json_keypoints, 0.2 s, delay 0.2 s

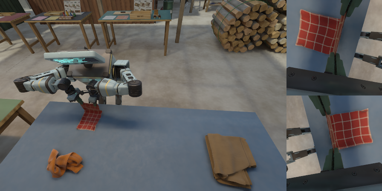R 343 -62 935, 0 25 -97, 100 0 0, 2. L 345 53 925, 1 -22 -98, -100 1 -1, 2. Base. Camera 999 542 1736, -69 -9 -72, -9 100 -4
{"right": {"points": [343.8, -91.5, 1051.5, 332.3, -61.7, 935.3, 354.7, -61.8, 935.2]}, "left": {"points": [343.8, 78.8, 1042.0, 334.2, 52.7, 924.7, 356.6, 52.6, 925.1]}, "base": [0.0, 0.0, 0.000]}

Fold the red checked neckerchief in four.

{"right": {"points": [342.0, -92.4, 1051.8, 329.0, -63.8, 935.3, 354.4, -63.9, 935.2]}, "left": {"points": [342.5, 79.8, 1042.2, 331.8, 54.9, 924.6, 356.2, 54.7, 925.0]}, "base": [1.0, 1.0, 0.000]}
